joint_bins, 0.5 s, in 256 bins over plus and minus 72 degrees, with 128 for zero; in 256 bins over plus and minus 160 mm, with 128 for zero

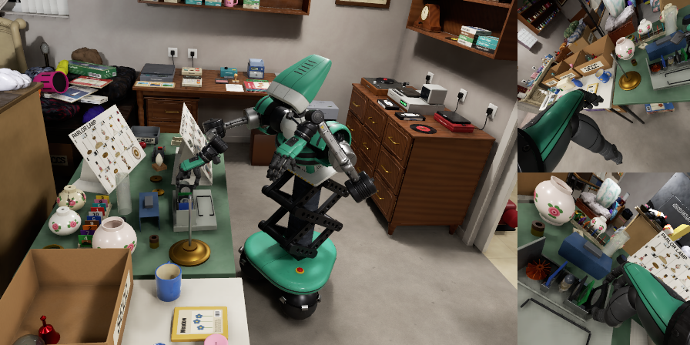R joints 92 20 -71 89 30 -99 81, 654 -54 852, 12 -6 -99, 90 -42 14, 31, tips 15 15 124, 14 79 126, 7 45 63, -10 43 56, -22 42 51. L joints 79 65 -14 117 74 -111 33, 483 324 1048, 1 0 -100, -100 -1 -1, 96, tips 15 12 123, 21 -106 124, 4 -106 125, -13 -107 122, -28 -104 102. Torso joints 126. Base. Camera 1378 1238 1701, -58 -67 -46, -78 62 8

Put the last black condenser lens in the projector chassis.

126 127 131 120 136 132 123 43 127 128 128 129 128 127 128 128 128 128 128 128 128 128 128 128 128 128 128 128 128 128 255 128 128 128 128 128 128 128 128 128 128 128 128 128 128 128 128 128 128 128
